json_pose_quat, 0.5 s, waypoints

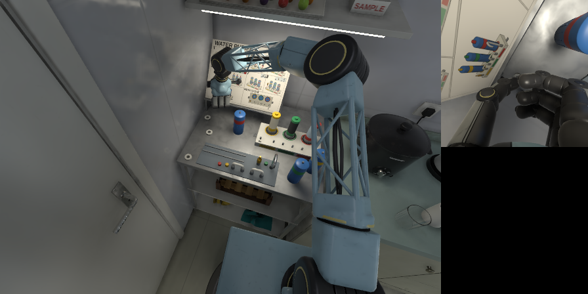R 819 448 947, 20 15 -97, -89 -39 -25, 0, tips 0 0 176, 30 14 132, 0 14 132, -30 14 133. Base. Camera 11 222 1674, 57 15 -81, 25 -97 0
{"arm": {"position": [0.819, 0.448, 0.947], "rotation": [0.121, -0.833, 0.538, -0.043], "gripper": 0.000, "thumb": [0.000, 0.000, 0.176], "index": [0.030, 0.014, 0.132], "middle": [0.000, 0.014, 0.132], "ring": [-0.030, 0.014, 0.133]}, "base": [0.000, 0.000, 0.000]}

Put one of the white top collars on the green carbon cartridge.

{"arm": {"position": [0.811, 0.513, 0.874], "rotation": [0.131, -0.873, 0.465, -0.070], "index": [0.030, 0.014, 0.133], "middle": [0.000, 0.015, 0.132]}}
